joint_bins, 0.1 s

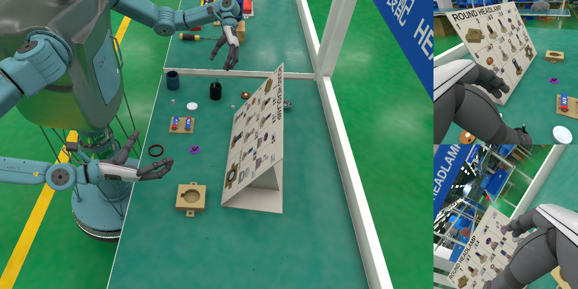R joints -67 48 49 129 11 17 155, 361 -390 262, 59 80 11, 80 -55 -24, 96, tips 15 -12 123, 21 106 124, 4 106 125. L joints 51 21 -14 72 81 -97 -16, 517 151 163, -46 -44 -77, -64 76 -5, 72, tips 15 -5 125, 21 -92 126, 4 -92 125. Torso joints 304. Base. Camera 543 -945 904, -2 67 -75, 100 4 1

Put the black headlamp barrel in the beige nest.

128 128 128 128 128 128 128 255 128 128 128 128 128 128 128 128 128 140 123 119 107 123 126 104 213 128 128 128 128 128 128 129 128 128 128 128 128 128
